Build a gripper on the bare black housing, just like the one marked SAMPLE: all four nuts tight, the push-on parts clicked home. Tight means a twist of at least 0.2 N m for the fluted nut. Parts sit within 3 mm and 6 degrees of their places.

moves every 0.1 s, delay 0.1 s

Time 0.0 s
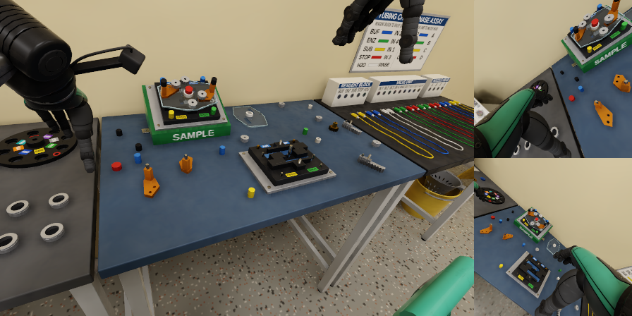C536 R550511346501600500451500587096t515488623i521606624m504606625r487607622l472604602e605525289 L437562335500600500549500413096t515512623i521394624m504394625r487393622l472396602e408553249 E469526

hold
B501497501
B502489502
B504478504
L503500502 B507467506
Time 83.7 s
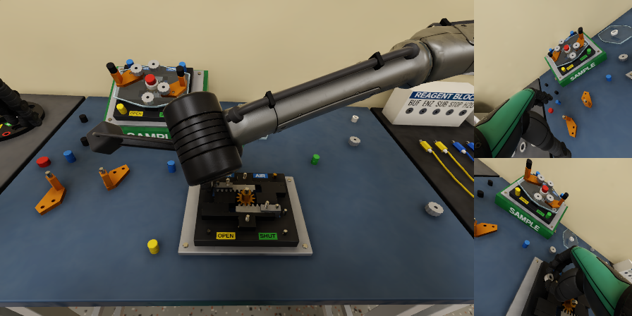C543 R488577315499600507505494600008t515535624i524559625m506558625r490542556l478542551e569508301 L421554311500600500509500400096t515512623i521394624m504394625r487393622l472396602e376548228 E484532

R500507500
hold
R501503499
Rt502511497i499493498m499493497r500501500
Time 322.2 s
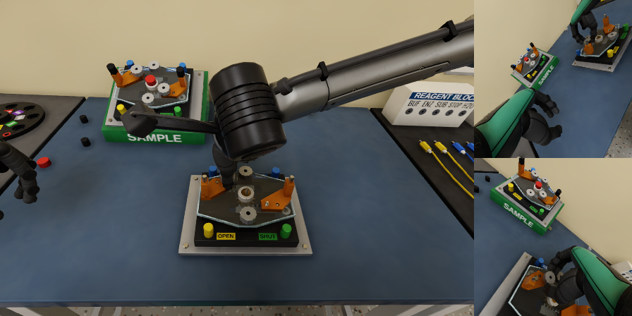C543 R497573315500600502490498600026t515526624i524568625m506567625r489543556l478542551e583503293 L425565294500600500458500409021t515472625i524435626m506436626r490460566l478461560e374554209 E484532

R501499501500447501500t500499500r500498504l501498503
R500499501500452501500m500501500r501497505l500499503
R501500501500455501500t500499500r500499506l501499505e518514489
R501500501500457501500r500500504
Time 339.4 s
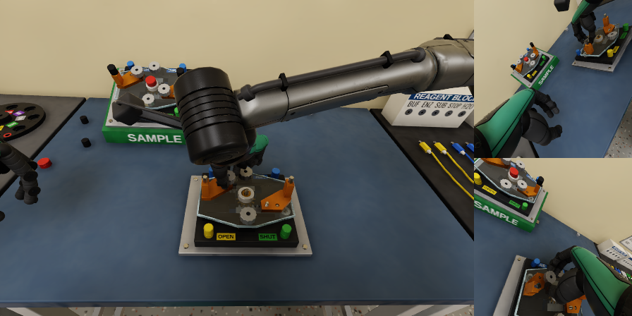C543 R497574315501600503529497596019t515530624i524565625m505564624r490542556l478542551e573514301 L425565294500600500458500409021t515472625i524435626m506436626r490460566l478461560e374554209 E484532

Ri499491497
Ri499490497m500492497
Rt503517495
hold
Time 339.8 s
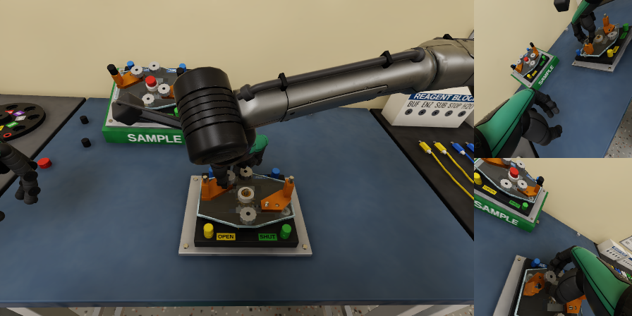C543 R497574315501600503529497596018t515531623i524565625m505564624r490543556l478542551e573514301 L425565294500600500458500409021t515472625i524435626m506436626r490460566l478461560e374554209 E484532

R500499500500499500500t501510498i499494499m500495499
R500499500500495500500t500502500i500499500m500499500
R500499500500484500500t500499500i500501500m500501500
R501499500499464500500t500499499i500502499m500502499
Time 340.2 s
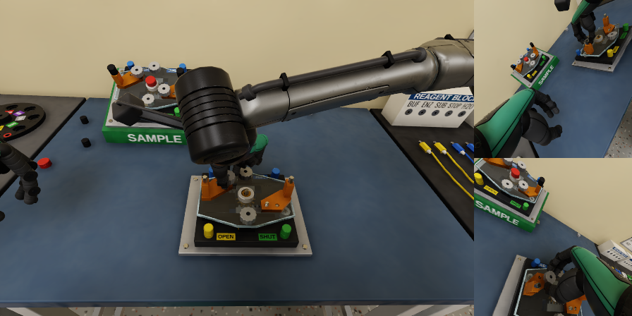C543 R497574315501600503527497596019t515530624i524565626m505564625r490543556l478542551e574514301 L425565294500600500458500409021t515472625i524435626m506436626r490460566l478461560e374554209 E484532

R502500500499447500500t500499499i500502499m500503499e556510475
R503500500500440500500t500499500i500503500
R502500500500440501500t500499500
R501499500500446501500
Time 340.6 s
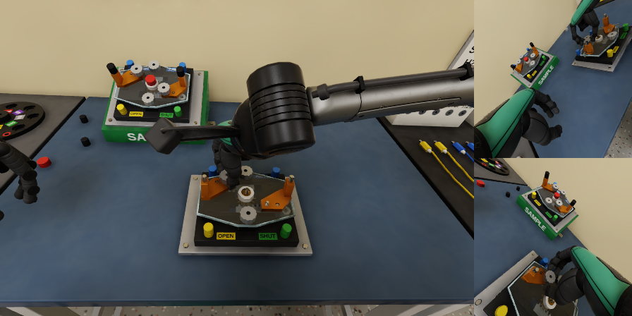C543 R497573315500600502464499593024t516528623i524568625m505567624r490543556l478542551e592518293 L425565294500600500458500409021t515472625i524435626m506436626r490460566l478461560e374554209 E484532

R501499500500450501500m500501501r500499501l500499501
R500500501500453501500e512507490
R500500502499453502500t500499500r500499502l500500501
R500499501499455501500l500500502
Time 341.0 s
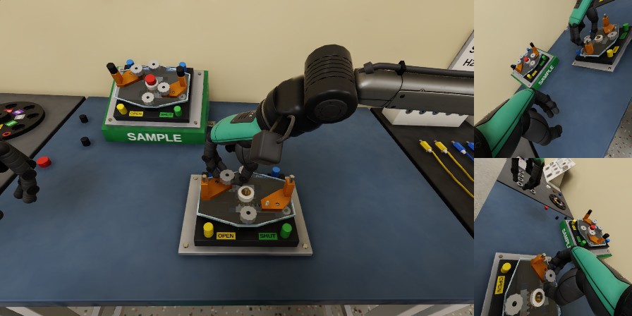C543 R497573315499600501411499546026t516527624i524569625m505568625r490542557l478541552e603523285 L425565294500600500458500409021t515472625i524435626m506436626r490460566l478461560e374554209 E484532

R500499500499468501500r500500502
R499500500499485501500
Rr500500502
Rm500501500l501500501
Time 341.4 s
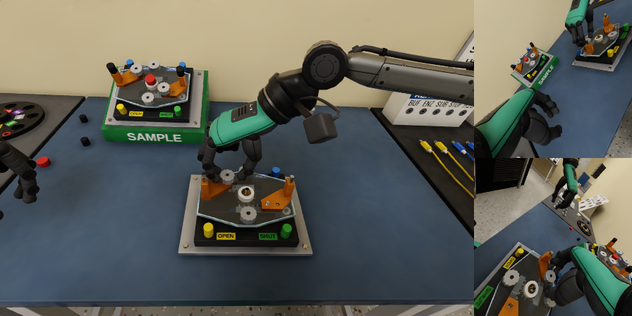C543 R497573316498600500400498503027t515526624i524569625m505568625r490542559l478541554e601525287 L425565294500600500458500409021t515472625i524435626m506436626r490460566l478461560e374554209 E484532

Rt500499501m501501500r500499504l500500502
Rt500498501r500499505l501498503
Rl501498503
R501500499l501499503
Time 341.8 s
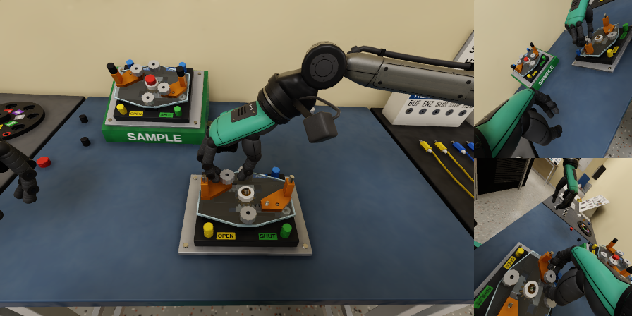C543 R497573316497600499400497503029t515525624i524569625m506569625r490541563l478540556e601525287 L425565294500600500458500409021t515472625i524435626m506436626r490460566l478461560e374554209 E484532

Rr500500502
Rl500500502
R500500500
hold
Rt500505500i499496500m500496500
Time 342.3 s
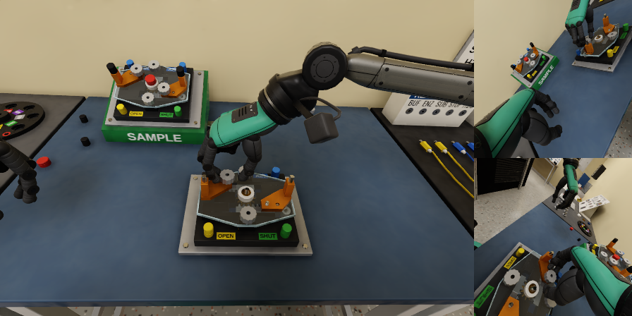C543 R497573315497600499400497503030t515524624i524569625m506569625r490541566l479539559e601525287 L425565294500600500458500409021t515472625i524435626m506436626r490460566l478461560e374554209 E484532

R500500500500501500500i499495500m500495500
R500500500500503500500t500502500i500498500m500498500
R500499500500505500500t500506498i500498499m500498499r500500499l500500499
R500499500500512500500t501516495i499493498m500494497r500500497l500500498
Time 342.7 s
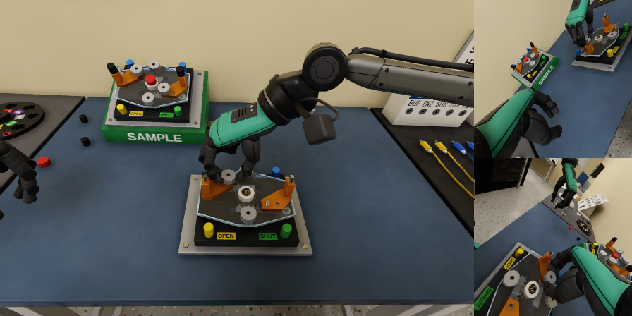C543 R497573315497600499400498505023t515528625i524566625m506566625r490541566l479539559e601525287 L425565294500600500458500409021t515472625i524435626m506436626r490460566l478461560e374554209 E484532

R500500499501527500500t502525491i498489496m499489495l501500497
R500499498501540500500t503525490i498487496m499488495r500500497
R499499499500546500500r500500497l501501497
R499499500500548500500t504525491i498486496m500487495
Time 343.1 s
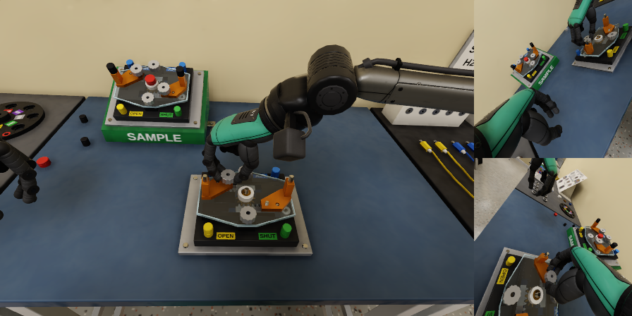C543 R497574315498600501410498545018t514532623i524565625m506565624r490541563l479539556e603524285 L425565294500600500458500409021t515472625i524435626m506436626r490460566l478461560e374554209 E484532

R499499500500550500500t504523491r499500497l500500498
R498499499501555500500t504522492i498487496m500488496r499500497l500500498
R498499500501560500500t504520493i498489497m500490496l500500498
R498499500501563500500t504517494i498491497m500491496r500501497l500501498e437485534
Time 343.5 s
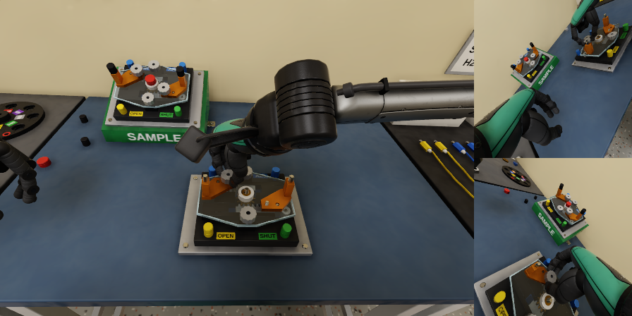C543 R497574315499600502463498593018t514531623i524565625m506565625r490541559l479540553e596521291 L425565294500600500458500409021t515472625i524435626m506436626r490460566l478461560e374554209 E484532

R499499500501558499500t504515495i498492497m500492497
R499499500501537498500t503514496i499493498m500493498l500501499
R500499500500515499500t503513496m500494498r500501499l500501499
Rt503514496
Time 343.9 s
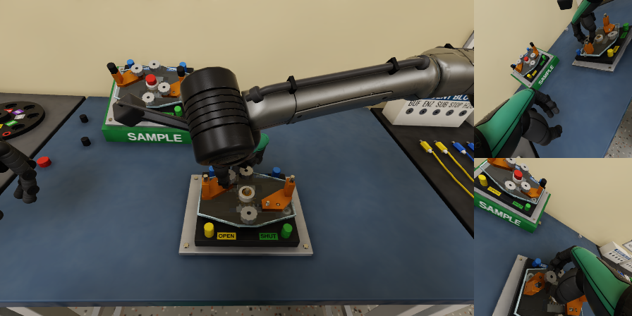C543 R497574315501600503527497596019t514530624i524565625m506565625r490541557l478541552e575517301 L425565294500600500458500409021t515472625i524435626m506436626r490460566l478461560e374554209 E484532

Rr500501499
Rr500501499
hold
hold
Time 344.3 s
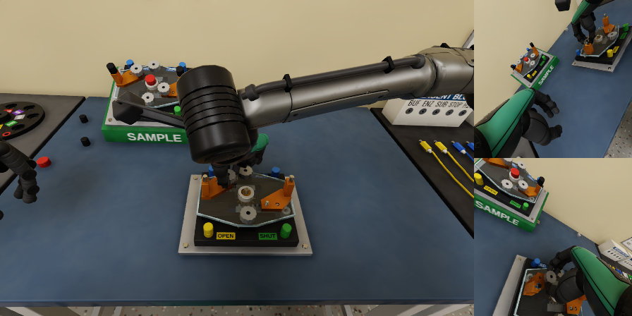C543 R497574315500600503528497596019t515530624i524565625m507565625r490543556l478541551e574517302 L425565294500600500458500409021t515472625i524435626m506436626r490460566l478461560e374554209 E484532

R500499500500499500500t501507498i499497499m500497499
R500499500500496500500t500499500i500501500m500501500
R500499500500482500500
R501500500500461500500t500499500i500502500m500502500e541504483
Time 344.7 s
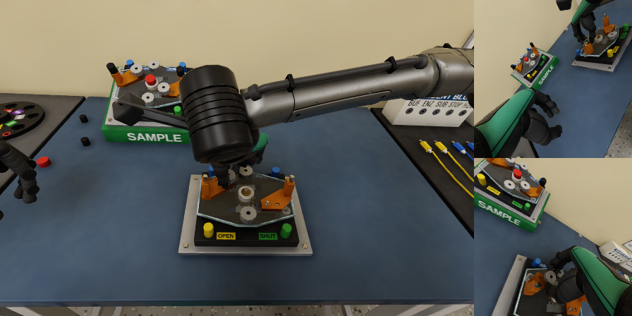C543 R497573315500600503524497597022t515529624i524566625m507566625r490543556l478541551e575517301 L425565294500600500458500409021t515472625i524435626m506436626r490460566l478461560e374554209 E484532

R502500500500446500500t500499500i500502500m500502500
R503500499500441500500t500498500i500502500m500502500
R502500500500442500500i500501500e548513468
R501500500500446501500r500499501l500500501
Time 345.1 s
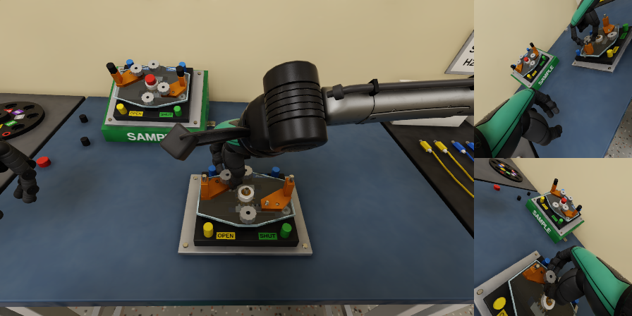C543 R497573315500600502453498588026t515527624i524568625m507568625r490543556l478541551e593521293 L425565294500600500458500409021t515472625i524435626m506436626r490460566l478461560e374554209 E484532

R500499500500449501500t500499500r500499502
R500499501499452501500
R500499501499453501500r500500502l500500501
R500499501499458502500l500500501
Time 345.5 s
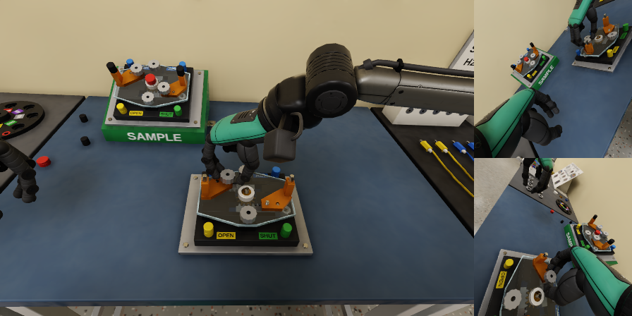C543 R497573315499600501407499536027t515526624i524568625m507568625r490542558l478541552e603524285 L425565294500600500458500409021t515472625i524435626m506436626r490460566l478461560e374554209 E484532

R500500500500474502500t500499500m500501500r500500502l500500501
R499500500l500500502
hold
Rr500499501
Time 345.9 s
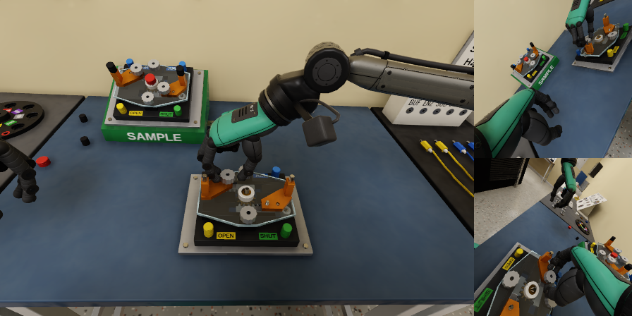C543 R497573315497600500400497506028t515525624i524568625m507569625r490542560l478541554e602526286 L425565294500600500458500409021t515472625i524435626m506436626r490460566l478461560e374554209 E484532

Rt500502500i500497500m500496500r500498506l501498505
R501500500499501500500t500503500i500496500m500495500
R501500500500503499500
R500500500500505499500t500503501i499501500e501496499
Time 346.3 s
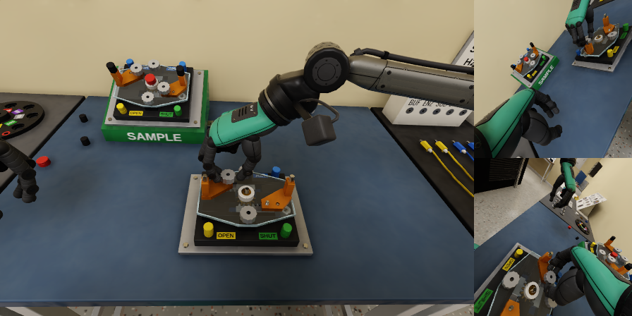C543 R497573315497600499400497507023t515527624i524566625m507566625r490540565l478539559e602526286 L425565294500600500458500409021t515472625i524435626m506436626r490460566l478461560e374554209 E484532

R500499499500511500500t501507499i499496499m500496499
R500500499500525500500t502521493i498489497m499490496r500501498l501500498
R500500499500538500500t503526490i498486496m499487494r500500497
R500500499500545500500t504523491i498488496m499489495r500500497l501500497
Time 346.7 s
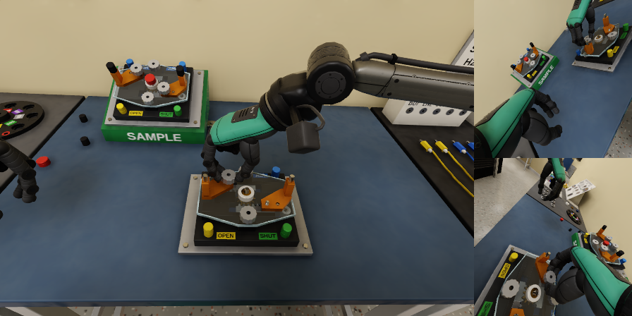C543 R497573315498600500405498531019t514530624i524564625m506563625r490540565l479539558e603525285 L425565294500600500458500409021t515472625i524435626m506436626r490460566l478461560e374554209 E484532

R499499499501547500500i498487496m500488496r500500497
R498499499501550500500t504519494i498488497m500490497r500500497l500500498
R498499499501555500500t504517495i499489497m500491497r500500497l500500498
R498499499500559500500t503513497i499492498m500494498r500500497l500501498e450483532
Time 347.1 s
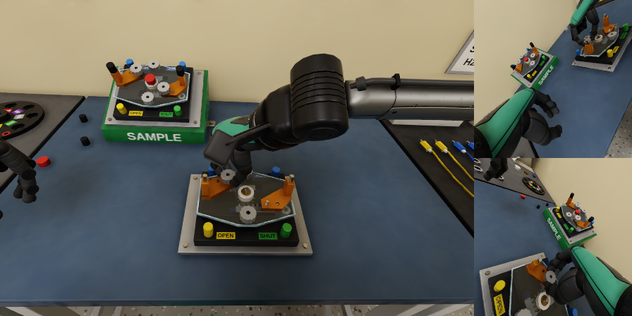C543 R497573315498600501446498584018t514530624i524564625m506562625r490540561l479539555e599523288 L425565294500600500458500409021t515472625i524435626m506436626r490460566l478461560e374554209 E484532

R498499499500562500500t503510497i499494498m500496498l500501498
R498499499501552499500t503508498i499495499m500497499r500501497l500501498
R499499499501529498500t502506498i499496499m500498499l500501498
Rt502506499i499496499
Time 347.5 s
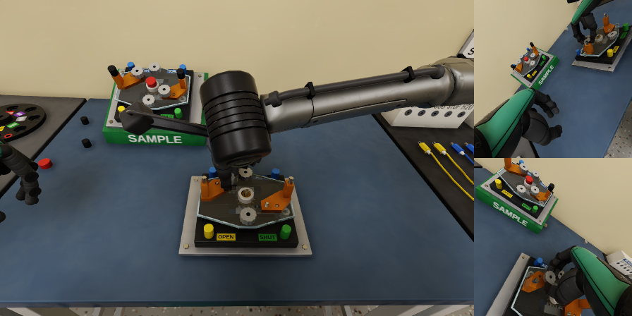C543 R497574316500600503518497598019t514529624i524564625m506563625r490540558l479541553e579519300 L425566294500600500458500409021t515472625i524435626m506436626r490460566l478461560e374555209 E484532

R501499500500502499500r499502500
Rt502509498i499495499m500497499r499502500
Rt502510498r499502499
Ri499494499m500496499
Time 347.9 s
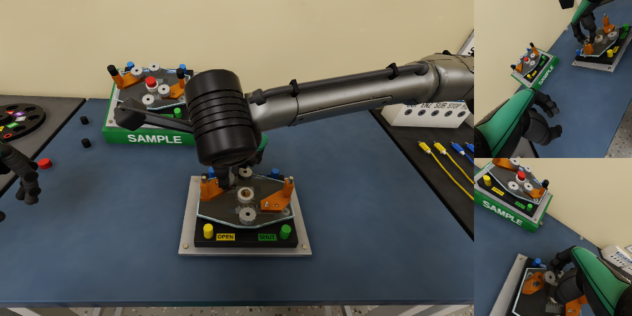C543 R497574316501600503522497598020t515528624i524564625m506563625r490542557l478541552e576519302 L425566294500600500458500409021t515472625i524435626m506436626r490460566l478461560e374555209 E484532

R500500500500499500500t501505499i499497499m500498499
R500500499500497500500t501500500i500499500m500499500r500499500
R500500499500487500500t500499500i500501500m500501500r500499501e514498495
R501500500500469500500t500498500i500502500m500502500
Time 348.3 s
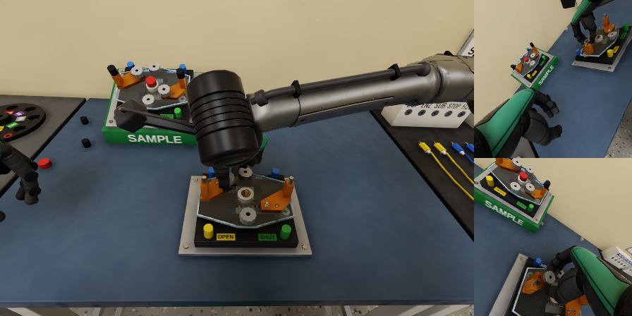C543 R497574315501600503518497598021t515528624i524565626m506563625r490542557l478541551e576519301 L425566294500600500458500409021t515472625i524435626m506436626r490460566l478461560e374554209 E484532

R502500500499453500500t500498500i500502500m500503500
R502499500499444500500t500497500i500503500m500503500e556512469
R502499500500443501500m500503500
R501499500500446501500
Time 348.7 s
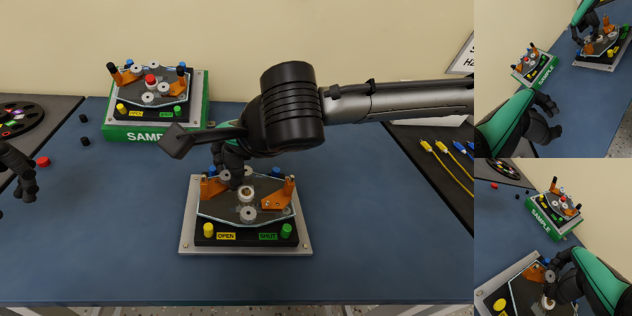C543 R497574315500600501454499589027t515525624i524568626m506566625r490542557l478541552e592521293 L425565294500600500458500409021t515472625i524435626m506436626r490460566l478461560e374554209 E484532

R500500500500449501500
R500499501500451501500
R500499501499453502500
R500499501499456502500e495504505
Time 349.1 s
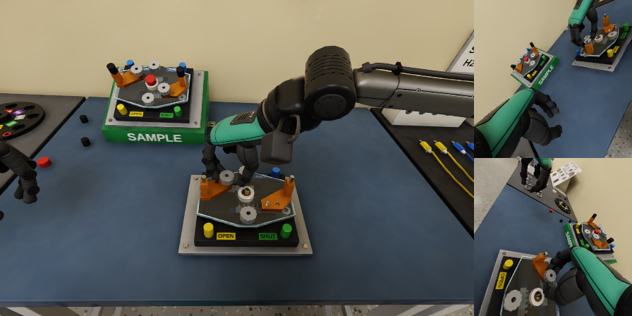C543 R497574315499600501407499538029t515524624i524570626m506568625r490542557l478541552e603525285 L425565294500600500458500409021t515472625i524435626m506436626r490460566l478461560e374554209 E484532

R500499501500471502500
R500499500500488501500
hold
hold
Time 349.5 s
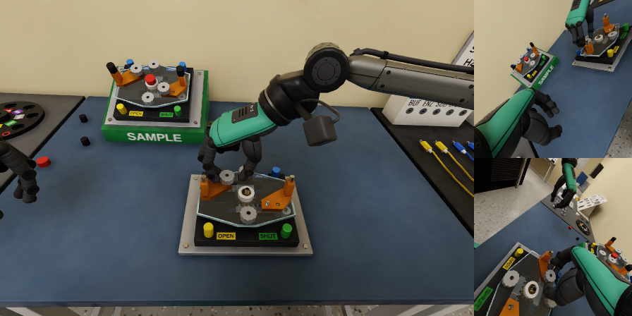C543 R497573315497600500400497505029t515524624i524569626m506568625r490542557l478541552e602526286 L425565294500600500458500409021t515472625i524435626m506436626r490460566l478461560e374554209 E484532

R500500500500501500500t500504500i500495499m500497500r500498509l501498508
R500500500500502500500t501505499i499496499m500498499
R500500500500505500500t502519495i499490497m500492497r500500505l500499505
R500499500500509500500t503531488i498485495m499486494r500501498l500501498
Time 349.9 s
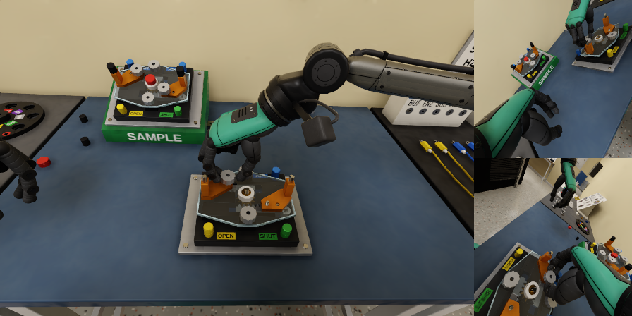C543 R497573315497600500400497507023t515528624i524566625m506566625r490540565l479539559e602526286 L425565294500600500458500409021t515472625i524435626m506436626r490460566l478461560e374554209 E484532

R500499499500522500500t504535484i498481493m499484492r500500497l501500497
R500499499500536500500t504532486m499486494r500500497l501501498
R500499498500544500500t505530487m500486494r500500497l501500498
R499499498500547500500t506526489i496483494m500488495l500500498
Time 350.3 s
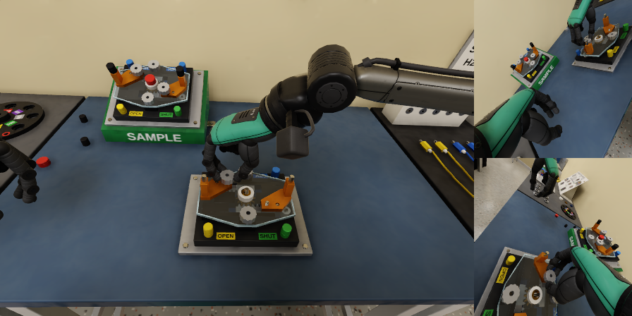C543 R497574315497600500409497542016t513533623i525565625m505563624r490540562l479540556e603525285 L425565294500600500458500409021t515472625i524435626m506436626r490460566l478461560e374554209 E484532

R499499499500549500500t506521493i496487497m501491497r500500497l500500498
R498499499500554500500t506517495i497489497m501493498r500501497l500500498
R498499499501559499500t505513496i498491497m501495498l500501498e452483533
R498499499501562499500t503510497i498492498m500497499r500501498l500501498
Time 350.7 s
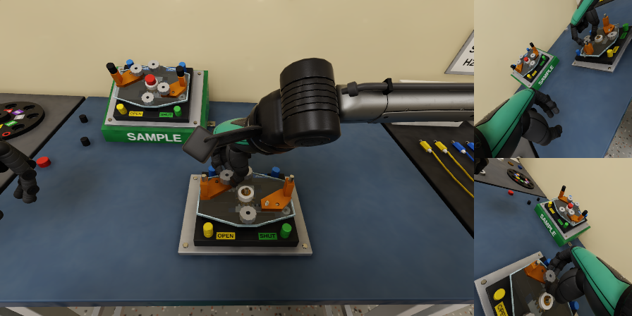C543 R497574315498600501459498591017t514532624i524566625m506563624r490541558l479540553e597523290 L425565294500600500458500409021t515472625i524435626m506436626r490460566l478461560e374554209 E484532

R498499500501556499500t503507498i498494498m500499499r500501498
R499499500501534499500i498493498m500499500l500501499
Rt503510497i498492498m500497499r500501499
Rt503514496i499490498m500496499
